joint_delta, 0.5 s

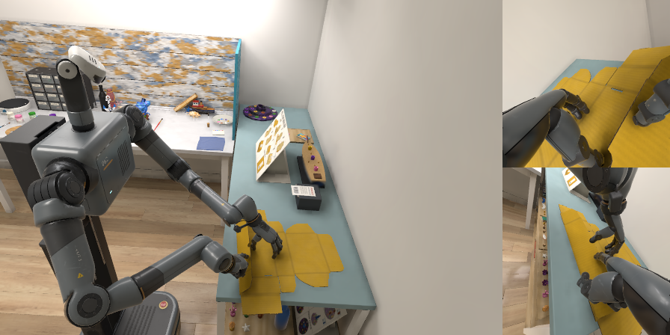R joints 24 46 -46 105 50 -55 -1, 533 -124 896, -5 -6 -100, 64 77 -8, 4, tips 39 71 102, 33 143 96, 6 41 65, -13 38 60. L joints 33 12 -41 71 12 -55 33, 653 26 878, 1 -2 -100, -96 27 -1, 71, tips 17 -1 123, 27 -88 125, 6 -88 124, -16 -89 121. Torso joints 775. Base. Camera 576 -792 1838, -1 83 -56, 100 5 7

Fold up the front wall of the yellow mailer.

R444552528546538560447499t500500500i500498503m500500500r500500500 L498505495504502496504501t500501500i500501500m500499501r500500500 B500500500
